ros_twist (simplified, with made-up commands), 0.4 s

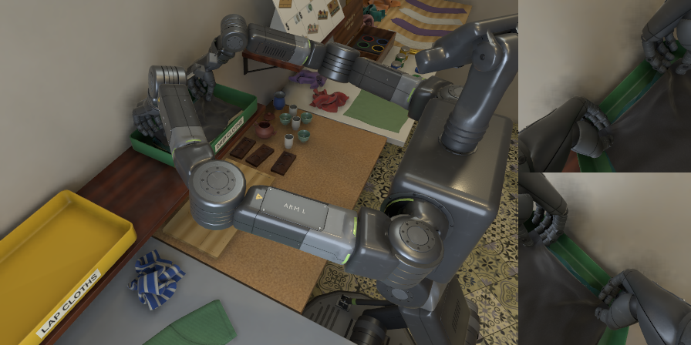R 658 -90 400, -4 2 -100, 98 18 -3, 13, tips 15 33 125, 21 61 125, 4 61 125, -12 61 122, -28 61 109. L 660 91 399, -4 -2 -100, -98 20 4, 12, tips 15 -33 124, 21 -61 125, 4 -60 125, -13 -60 121, -28 -62 109. Base. Camera 50 644 1047, 35 -60 -72, -87 -49 0

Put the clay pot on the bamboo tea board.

right_twist: {linear: {x: 0.000, y: 0.000, z: 0.000}, angular: {x: 0.00, y: 0.00, z: 0.00}}
right_gripper: {position: 0.020}
right_thumb: {thumb_x: 0.000, thumb_y: -0.006, thumb_z: -0.001}
right_index: {index_x: 0.000, index_y: 0.008, index_z: 0.000}
right_middle: {middle_x: 0.000, middle_y: 0.007, middle_z: 0.000}
right_ring: {ring_x: 0.000, ring_y: 0.007, ring_z: 0.000}
right_little: {little_x: 0.000, little_y: 0.010, little_z: 0.000}
left_twist: {linear: {x: 0.000, y: 0.000, z: 0.000}, angular: {x: 0.00, y: 0.00, z: 0.00}}
left_gripper: {position: 0.020}
left_thumb: {thumb_x: 0.000, thumb_y: 0.006, thumb_z: -0.001}
left_index: {index_x: 0.000, index_y: -0.007, index_z: 0.000}
left_middle: {middle_x: 0.000, middle_y: -0.011, middle_z: 0.000}
left_ring: {ring_x: 0.000, ring_y: -0.011, ring_z: 0.000}
left_little: {little_x: 0.000, little_y: -0.010, little_z: 0.000}
cmd_vel: {linear: {x: 0.000, y: 0.000}, angular: {z: 0.000}}
